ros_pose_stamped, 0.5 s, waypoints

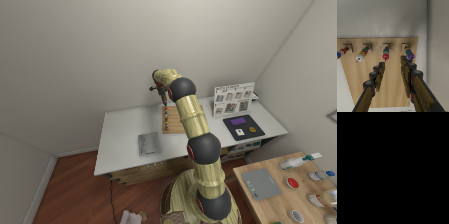R 772 74 1011, 1 -15 -99, 99 -11 3, 36. Base. Head -11 51. Camera 56 178 1746, 62 -12 -78, -19 -98 0
pose: {position: {x: 0.7718, y: 0.0740, z: 1.0113}, orientation: {x: 0.745, y: 0.663, z: -0.046, w: 0.059}}
gripper: {position: 0.0361}
base: {forward: 0.0000, left: 0.0000, turn_left: 0.000}
head: {pan: -0.191, tilt: 0.882}

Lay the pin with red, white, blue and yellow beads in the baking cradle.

pose: {position: {x: 0.5981, y: 0.1318, z: 1.0016}, orientation: {x: 0.691, y: 0.677, z: -0.176, w: 0.185}}
base: {forward: 0.0003, left: 0.0000, turn_left: 0.000}
